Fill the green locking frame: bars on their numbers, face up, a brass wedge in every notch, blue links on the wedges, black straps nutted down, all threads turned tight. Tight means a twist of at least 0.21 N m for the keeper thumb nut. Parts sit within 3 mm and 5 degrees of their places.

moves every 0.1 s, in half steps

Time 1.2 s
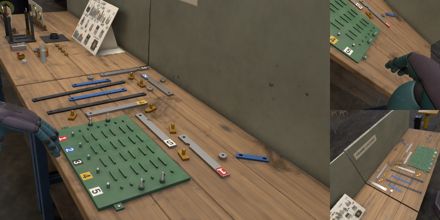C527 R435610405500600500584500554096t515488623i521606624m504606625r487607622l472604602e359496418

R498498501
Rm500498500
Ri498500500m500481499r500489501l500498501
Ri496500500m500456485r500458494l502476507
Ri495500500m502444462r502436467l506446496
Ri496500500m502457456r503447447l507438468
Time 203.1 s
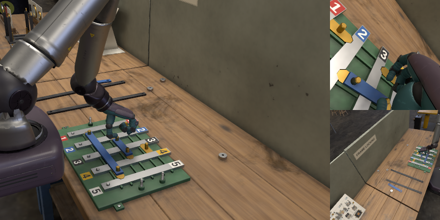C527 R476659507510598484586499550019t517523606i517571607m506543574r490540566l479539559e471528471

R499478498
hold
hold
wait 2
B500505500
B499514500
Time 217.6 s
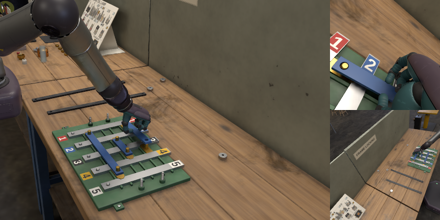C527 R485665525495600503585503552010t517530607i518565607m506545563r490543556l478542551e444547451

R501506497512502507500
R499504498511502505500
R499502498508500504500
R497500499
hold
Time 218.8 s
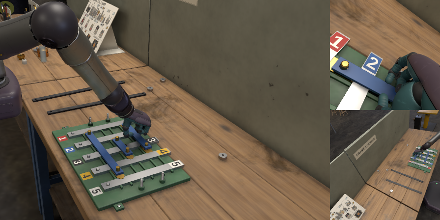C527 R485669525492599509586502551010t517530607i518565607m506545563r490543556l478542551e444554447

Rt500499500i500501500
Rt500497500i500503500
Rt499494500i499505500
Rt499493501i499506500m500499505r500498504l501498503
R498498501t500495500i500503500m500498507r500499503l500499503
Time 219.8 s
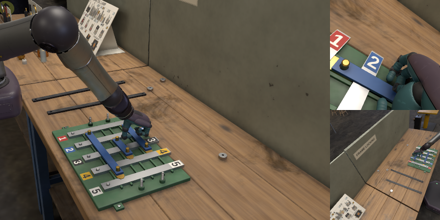C527 R485670525493599510586501551019t517523606i517571608m506543573r490541563l479539558e445555446

Rm500500501r500500502
Rr500500502
Rl500500501
R497494499r500499501
R497482502500498500500
R490468511500492500500
R481454526499484498500
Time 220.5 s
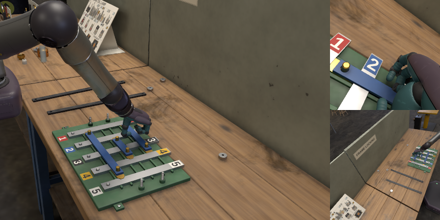C527 R485667526493599509585501553019t517523606i517571608m506543574r490540566l479539560e444552447

R470456549499472498500
R456468575498458497500
R442484598498444497500
R431494614497432495500
R424498624497424495500
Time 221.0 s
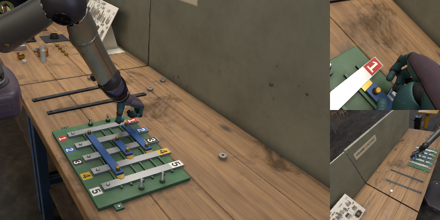C527 R475662543493600505561501579019t517523606i517571608m506543574r490540566l479539560e447543461

R422498630497422495500
R419498632498422494500
R419498632499422496500
R420498629501422494500e505490643
R420498629501422494500e496494646
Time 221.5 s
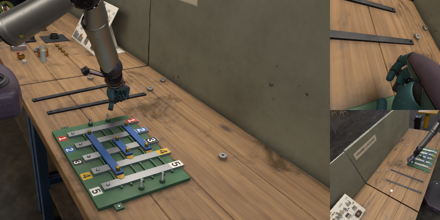C527 R459662571495600500509501600019t517523606i517571608m506543574r490540566l479539560e452540489

R420498629501422494500e487500645
R421498628501424494500e483510638
R428500616501430494500e481518625
R437506601502438496500e484524606
R452512577502452496500
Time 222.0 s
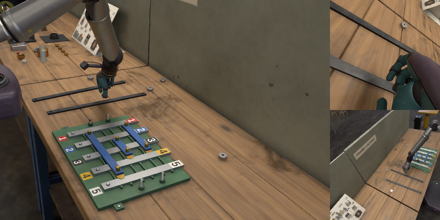C527 R446662594499600499463501593019t517523606i517571608m506543574r490540566l479539560e449541517

R466516554503466498500
R479514530502480499500
hold
hold
hold
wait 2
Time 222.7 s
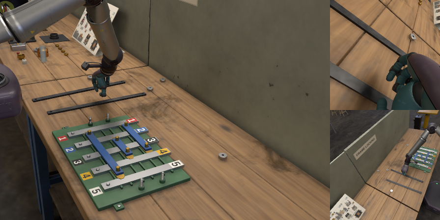C527 R441665602500600500448500586019t517523606i517571608m506543574r490540566l479539560e448545525

hold
R499498496
hold
hold
R501498497
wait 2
R499514498
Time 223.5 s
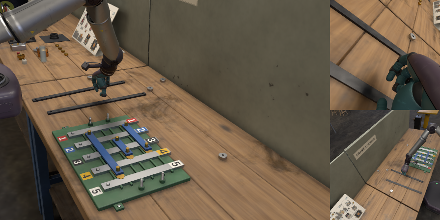C527 R441665601500600500448500586019t517523606i517571608m506543574r490540566l479539560e448545524

R500532500
R498552501
R498560501
R499554498502500499500
R499542498
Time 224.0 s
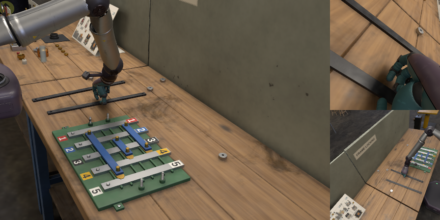C527 R441675602500600500448500586019t517523606i517571608m506543574r490540566l479539560e451553526

R501524497
hold
hold
Rt500505500i500496501
hold
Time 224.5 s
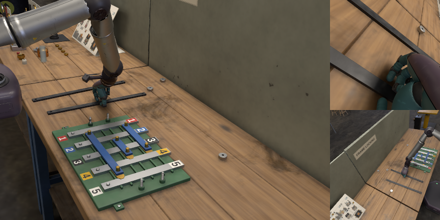C527 R441677602500600500449500586017t517524606i517569607m506543574r490540566l479539560e452556526

hold
Ri500496501
Ri500496501
Rt500497501
Ri500496501
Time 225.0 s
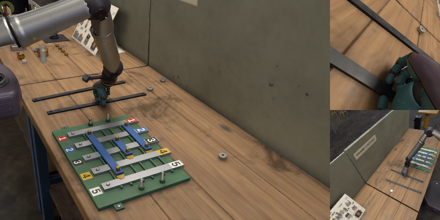C527 R441677602500600500449500586012t517527606i518564607m506543574r490540566l479539560e452556526

Ri500496501
hold
Ri500496501
Rt500502500i500498500
Rt501510497i501492496m500500498r500500498l500501498
Rt502517494i503487492m500500497r500500497l501500497
Rt502517493i503484491m500500497l501501497
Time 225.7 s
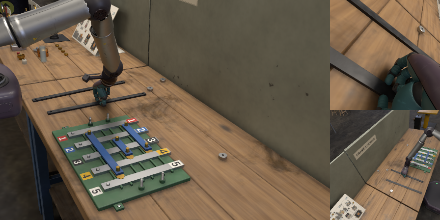C527 R442677602500600501449500586009t518528606i519561607m507543572r490540564l479539558e452556526

Rt502517492i503482490m500500497r500500497l501501497
Ri502481490m500500497r500500497
Rm500500497l500500498
R497506495i502481490m500500497r500500497l500500498
hold
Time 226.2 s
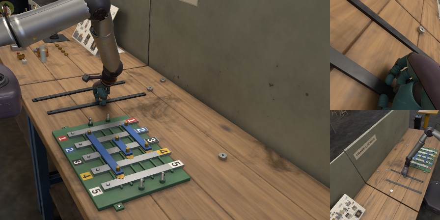C527 R441677602500600501448500586008t517529607i518562608m507543568r490540560l479540554e452556526

Ri504481489m500500497r500501497l500501498
hold
R498504497m500500497r500501498l500501498
R498498497
R500484493
R501466487500504500500m500501499r500501499l500501499
R506440472500510500500
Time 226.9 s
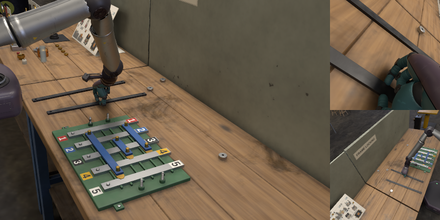C527 R442676601500600500449500586008t517529607i518561609m507543564r490541557l478541551e452554525

R511412452500520500500
R519402427500530500500
R525410407500538500500e477416400
R527434396500544500500e481434391
R530462392500546500500e488458391
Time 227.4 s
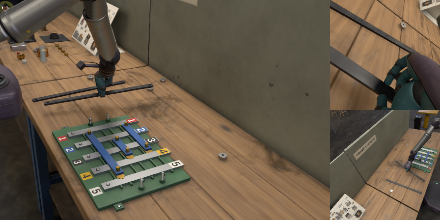C527 R445659587501600500468500595009t518529608i518561609m507544563r490542556l478542551e449538508

R530480392500546500500e496476392
R530490392500546500500e500490390
R530494392500546500500e498498387
R529496390500546500500e492502386
R527496391500546500500
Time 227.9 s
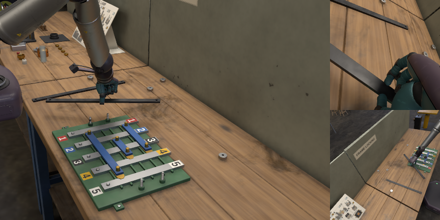C527 R452657565501600500501500600009t518529608i518561609m507544563r490542556l478542551e448535484

R528498393500546500500
R528496393500544500500t500517490i504481487m500501499r499501499
R528498393500544500500
R528496393500546500500e460514395
R528498393499546503500
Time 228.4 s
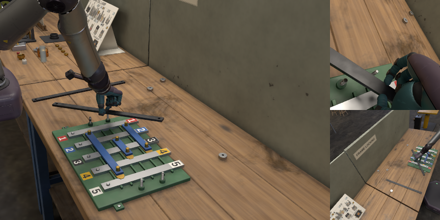C527 R458657543501600500533499594009t518529608i519561609m507545562r490543556l478542551e442537460

R528496393499546503500
R530496392500546500500
R528496393500546500500
R528496393499546498500
R527500396500546500500e441510431
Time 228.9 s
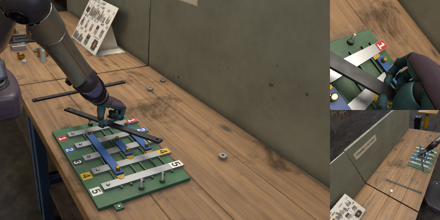C527 R464657520500600500562499578009t517529608i519561609m507545562r490543556l478542551e430539441

R526504401500546500500e444518434
R522510416500542500500
R516512437498536501500
R510512460498526501500
R504506481498518501500
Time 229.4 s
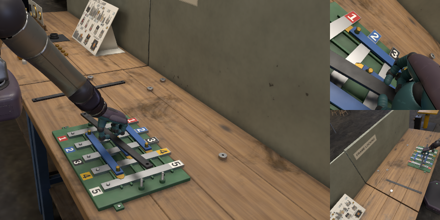C527 R468660504500600500582500557009t517529608i519561609m507545562r490543556l478542551e422544430

R500500493499514498500
R497496499499510498500
hold
R498496501500504500500
hold
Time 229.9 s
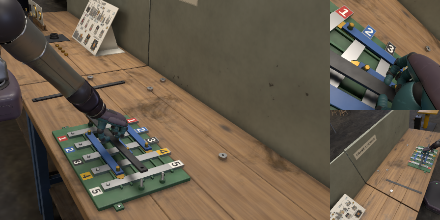C527 R468660503500600500586500551009t517529608i519561609m507545562r490543556l478542551e422545429

hold
hold
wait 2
R497496502
hold
R495496503
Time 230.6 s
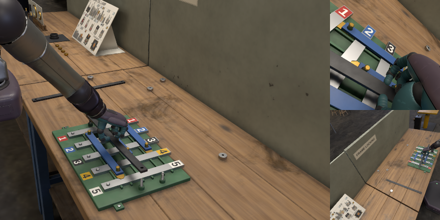C527 R468660503500600500586500551009t517529608i519561609m507545562r490543556l478542551e422546429

hold
hold
hold
hold
R499492498503500501500
R499490498504500502500
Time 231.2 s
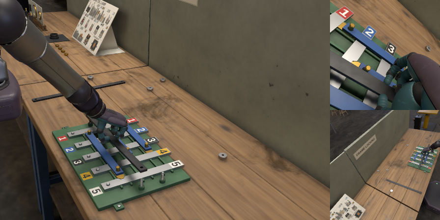C527 R468660503500600501586500551009t517529608i519561609m507545562r490543556l478542551e422546429

R501496497
R499506498
R499516498503500501500
R497518499
R497514499
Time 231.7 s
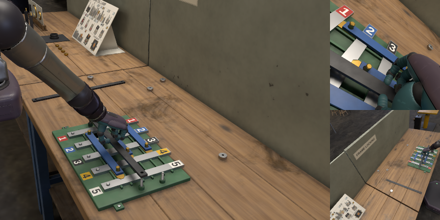C527 R468663503499600503586500551009t517529608i519561609m507545562r490543556l478542551e422548428

hold
hold
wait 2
R497498499497500499500
R497500499
R497504499498500501500
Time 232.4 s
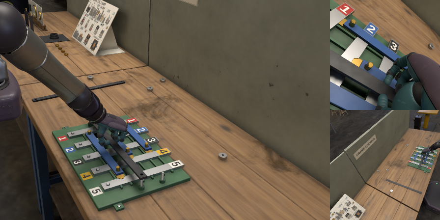C527 R468664503499600502586500551009t517529608i519561609m507545562r490543556l478542551e423550427

R500508500501500502500
R500512500504500502500
R498512501504500502500
R497506499504500502500
R497500499
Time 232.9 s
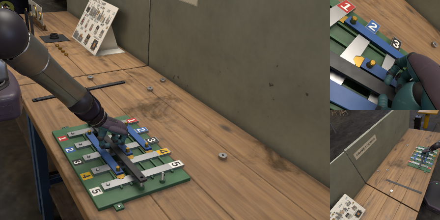C527 R468667503498600503586500551009t517529608i519561609m507545562r490543556l478542551e424553426

hold
hold
R497502499e495516492
R498508501502502499500e496526486
R498512501
